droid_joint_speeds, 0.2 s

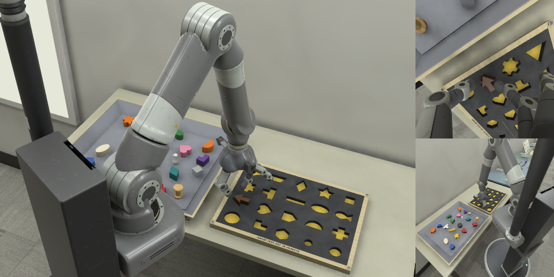R joints -6 36 3 125 -15 19 22, 491 65 878, 4 -1 -100, 99 -16 4, 39, tips 0 -32 176, 30 115 164, 0 30 178, -30 115 164. Torso joints 839. Base. Camera -369 -734 2042, 52 57 -64, 75 -66 2

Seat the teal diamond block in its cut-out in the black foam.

[-0.36, -0.10, 0.04, 0.09, -0.02, 0.04, 0.12, 0.73, 0.000, 0.000, 0.000, 0.000, 0.010, -0.006, 0.000, 0.000, 0.000, 0.000, 0.010, -0.006, 0.000, 0.000, 0.000, 0.00]
